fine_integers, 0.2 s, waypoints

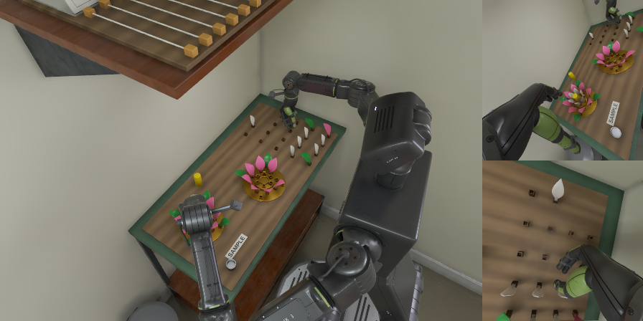R 424 -492 83, -55 38 -75, 62 -42 -67, 20, tips 15 30 125, 24 65 125, 7 64 126, -10 40 66, -21 39 60. L 461 201 311, 0 0 -100, -70 72 0, 96, tips 15 12 123, 21 -106 124, 4 -106 125, -13 -107 122, -28 -104 102. Base. Camera 112 573 1192, 30 -55 -78, -90 -44 -4
42385,-49169,8308,-21729,-11517,4271,1968,1485,2966,12456,2386,6453,12544,656,6415,12554,-968,4019,6572,-2109,3865,5999,46095,20088,31059,11833,-29086,-33,9600,1507,1200,12308,2109,-10565,12424,399,-10618,12530,-1255,-10691,12154,-2815,-10436,10223,0,0,0

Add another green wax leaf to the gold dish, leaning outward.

41501,-53211,8258,-20937,-13173,4913,1959,1482,2960,12458,2384,6460,12543,659,6475,12561,-973,4017,6530,-2084,3858,6005,46091,20071,31064,11831,-29086,-32,9600,1502,1195,12310,2112,-10562,12425,399,-10616,12531,-1257,-10692,12153,-2817,-10435,10224,-5,-21,1
